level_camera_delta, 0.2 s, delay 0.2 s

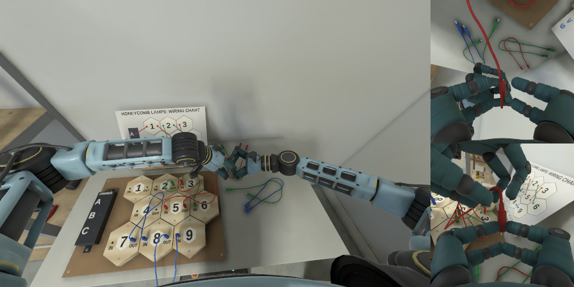R 49 486 329, -92 33 22, 14 -27 95, 5, tips 19 -10 108, 19 11 108, -19 5 107, -19 -5 107. L 37 452 309, 51 78 35, -57 1 82, 23, tips 19 20 109, 19 -20 109, -19 -20 109, -19 20 109. Base. Head -5 48. Camera 670, 0 74 67, 100 0 0

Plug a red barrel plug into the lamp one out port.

R500500500500500500495t500507496i501488491m500491492r500509492 L502505501500500500499t500500500i500500500m500500500r500500500 B500500500
